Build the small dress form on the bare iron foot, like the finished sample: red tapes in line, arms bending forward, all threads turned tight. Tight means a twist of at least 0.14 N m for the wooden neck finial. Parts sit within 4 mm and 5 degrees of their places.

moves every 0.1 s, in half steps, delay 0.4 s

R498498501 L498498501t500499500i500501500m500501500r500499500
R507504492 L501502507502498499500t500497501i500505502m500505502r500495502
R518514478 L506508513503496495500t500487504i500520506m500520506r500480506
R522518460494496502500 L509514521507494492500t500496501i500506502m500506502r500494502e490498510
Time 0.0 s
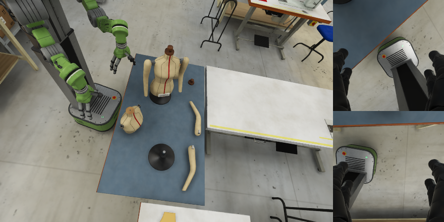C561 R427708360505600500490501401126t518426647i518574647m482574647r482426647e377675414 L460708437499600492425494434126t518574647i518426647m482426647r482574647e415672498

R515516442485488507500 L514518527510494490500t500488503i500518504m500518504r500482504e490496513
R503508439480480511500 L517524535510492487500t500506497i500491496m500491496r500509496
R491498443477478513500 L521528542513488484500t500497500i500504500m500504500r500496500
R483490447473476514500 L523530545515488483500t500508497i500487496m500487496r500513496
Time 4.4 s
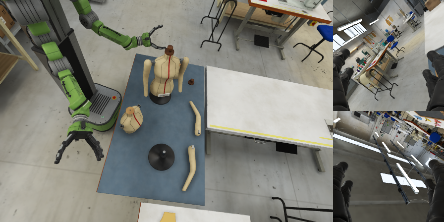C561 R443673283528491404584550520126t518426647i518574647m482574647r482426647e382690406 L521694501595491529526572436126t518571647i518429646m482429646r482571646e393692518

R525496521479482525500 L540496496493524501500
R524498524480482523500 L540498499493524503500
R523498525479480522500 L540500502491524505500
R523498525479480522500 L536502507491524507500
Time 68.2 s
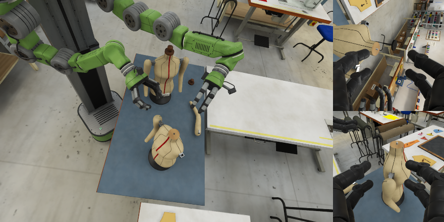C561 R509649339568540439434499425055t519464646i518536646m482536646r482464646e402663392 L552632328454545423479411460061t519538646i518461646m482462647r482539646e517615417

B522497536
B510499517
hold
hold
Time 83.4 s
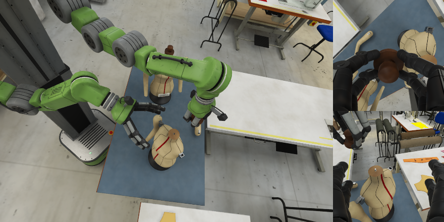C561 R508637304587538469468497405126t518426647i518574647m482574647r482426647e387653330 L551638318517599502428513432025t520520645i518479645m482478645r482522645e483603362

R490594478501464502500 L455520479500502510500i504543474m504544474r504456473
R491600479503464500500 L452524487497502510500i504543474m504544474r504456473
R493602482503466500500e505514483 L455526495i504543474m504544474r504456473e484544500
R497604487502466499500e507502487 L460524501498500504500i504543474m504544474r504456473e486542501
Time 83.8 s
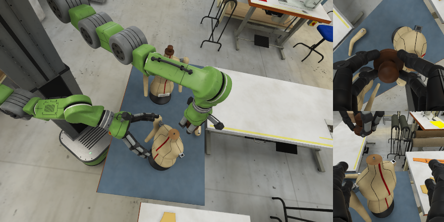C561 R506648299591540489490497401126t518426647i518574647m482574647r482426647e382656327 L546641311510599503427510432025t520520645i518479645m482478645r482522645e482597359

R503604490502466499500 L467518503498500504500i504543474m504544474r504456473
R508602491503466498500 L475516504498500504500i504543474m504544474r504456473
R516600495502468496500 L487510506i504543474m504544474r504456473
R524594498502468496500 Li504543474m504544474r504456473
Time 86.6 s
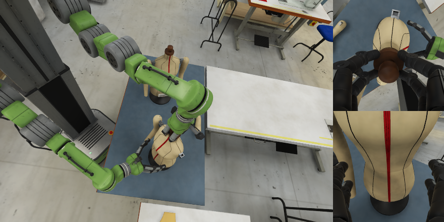C561 R517708298578536551555500416126t518426647i518574647m482574647r482426647e406662305 L532652307500600500426500433027t519521645i518479645m482478645r482522645e477607359

R521508517t500511500i500489500m500488500r500511500 L495508504t498487496i506519493m506520493r505479492
R516506513t500509499i500490499m500490499r500510499 Lt498488496i506518493m506520493r505479492
R510504510t500501500i500503500m500496500r500504500 Li506518493m506519493r506479492
R506502508t500499501i500496501m500497501r500503501 Li506518493m506519493r506480492
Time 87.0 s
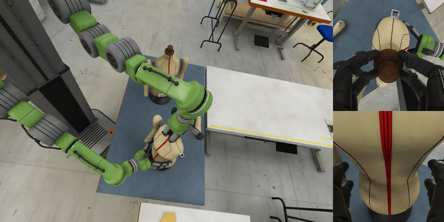C561 R525712303578536551555500417122t518431647i518569647m482569647r482431647e413659305 L532653307499600500426499433027t519522645i518478645m482477645r482523645e477608359

Rt500506503i500487503m500488503r500512503 Li506518494m506519493r506480492
R503500507t500505502i500488502m500491502r500510502 Li506518494m506519493r506480492
Ri500491502 Li506518494m506519494r506480493
Ri500492502 Li506518494m506519494r506480493
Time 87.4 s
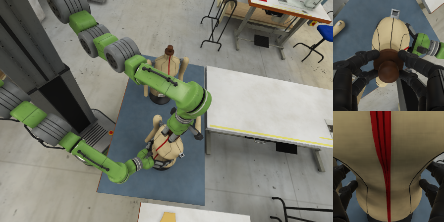C561 R527713304578536551555500416117t518434646i518567646m482562646r482436646e416657304 L531653307500600500426500433028t519522646i518478645m482477645r482523645e477608359

L498504504500510500500t498489496i506517494m506518494r506481493
Rr500511503 L498504504500532500500i506516494m506518494r506482493
L498504501498558501500t499490497i506516495m506517495r506482494
L497504502498584501500i506516495m506517495r506483494
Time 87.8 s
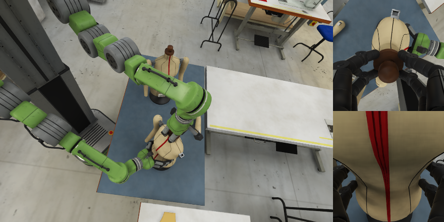C561 R527713304578536551555500416115t518433647i518564647m482561647r482436646e416657304 L531653307500600500426500433028t519522646i518478645m482477645r482523645e477608359

L498504504500600500500i506515495m506517495r506483494
L498504504500604500500i506515495m506517495r506483494
L498504504500606500500i506515495m506517495r506483494
L498504504500606500500i506515495m506516495r506483494e503498498
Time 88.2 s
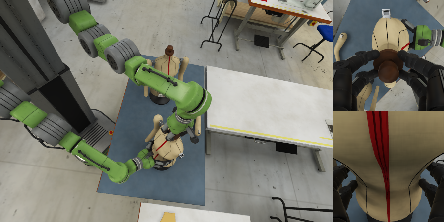C561 R527712304578536551555500416115t518433647i518565647m482561647r482436647e416657304 L532653307500600499409500460028t519522646i518478645m482477645r482523645e477609359

L497502502501606502500t498491497i506515495m506516495r506483494
L498504504500604500500i506515495m506516495r505483494e503496498
L500504503498604501500i506515495m506516495r505483494
L498502504498604501500i506515495m506516495r505483494e503500498
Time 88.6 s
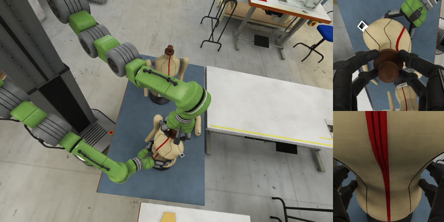C561 R527712304578536551555500416115t518433647i518564647m482561647r482436647e416657304 L532653307500600500407501537028t519522646i518478645m482477645r482523645e477613358

L498502504500604500500i506515495m506516495r505483494
L498502504500606500500i506515495m506516495r505483494e500502497
L497502502500604500500i506515495m506516495r505483494e502496499
Re504502499 L500502503500604500500i506515495m506516495r505483494e502494499
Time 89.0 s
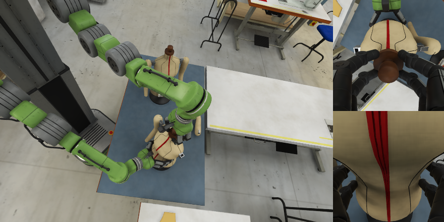C561 R527712304578536551555500416115t518433647i518564647m482561647r482436647e417656304 L532653307500600499461500592028t519522646i518478645m482477645r482523645e477612358

L500502503500604500500i506515495m506516495r505483494
L498502504500604500500i506515495m506516495r505483494e502504499
L497502502498604501500i506515495m506516495r505483494e500500500
L497502502498604501500i506515495m506516495r505483494e502500499
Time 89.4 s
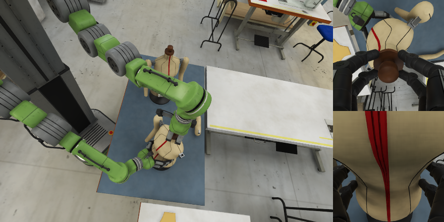C561 R527712304578536551555500416115t518433647i518564647m482561647r482436647e417656304 L531653307500600500538500592028t519522646i518478645m482477645r482523645e477612358

L500502503500604500500i506515495m506516495r505483494e502500499
L500502503499604498500i506515495m506516495r505483494e500500500
L497502502497604500500i506515495m506516495r505483494
L498502504500604500500i506515495m506516495r505483494e502506499
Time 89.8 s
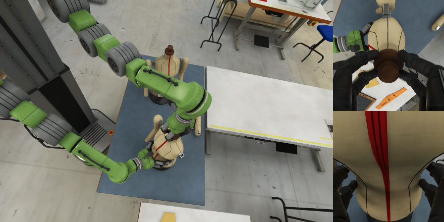C561 R527712304578536551555500416115t518433647i518564647m482561647r482436647e416656304 L531653307499600500593501537028t519522646i518478645m482477645r482523645e478612358

L500502503500604500500i506515495m506516495r505483494e502498499
Rt500504501i500493501r500512502 L500502503498604501500i506515495m506516495r505483494e502498499
L498502504498604501500i506515495m506516495r505484494
L498502504500604500500i506515495m506516495r505484494
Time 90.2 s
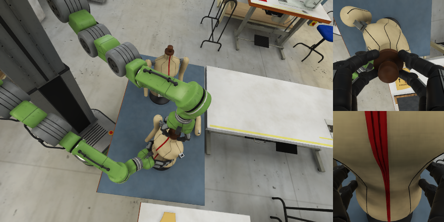C561 R527712304578536551555500416115t518433647i518564647m482561647r482436647e417656304 L531653307500600499591500460028t519522646i518478645m482477645r482523645e477612358

L498502504500584500500i506515495m506516495r505484494
L497502502498544501500i506515495m506516495r505483494
Li506515495m506516495r505483494
Li506515495m506516495r505484494
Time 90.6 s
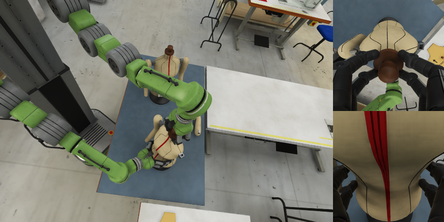C561 R527713304578536551555500416115t518433647i518564647m482561647r482436647e417656304 L532653307500600500526500403028t519522646i518478645m482477645r482523645e478613358

Li506515495m506516495r505484494
Lt499495498i503508497m503509497r503491497
L498504504t500499500i500501500m500501500r500499500
L498504504500496500500t500501500i500499500m500499500r500501500
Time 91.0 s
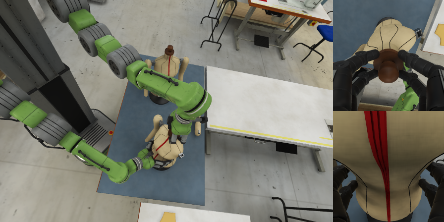C561 R527712304578536551555500416115t518433647i518565647m482561647r482436647e417656304 L531653307500600500506500400028t519522646i518478645m482477645r482523645e478614357

L498504504500490500500t500502500i500499500m500499500r500501500
L498504504500478500500t500502500i500498500m500498500r500502500
L498504504500456500500t500503500i500498500m500498500r500502500
L500502503498432501500t499509500i500492500m500492500r500509500
L501498504498414501500t499510501i500491501m500492501r500511501
R502500509500500500500 L499498506500402500500t499507501i500490501m500494501r500509501
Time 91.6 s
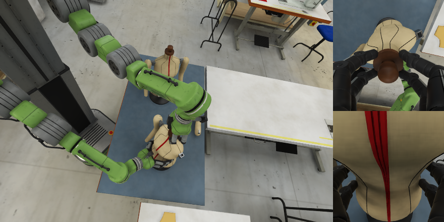C561 R527713304578536551555500416115t518433647i518564647m482561647r482436647e417656304 L531653307500600500512500401033t519524646i518475645m482474646r482525645e478614357

L499498506500398500500i500495501r500503501
L498500504500400500500i500499500
L499500506501400502500i500502500
L499500506501398502500r500499500e502488499
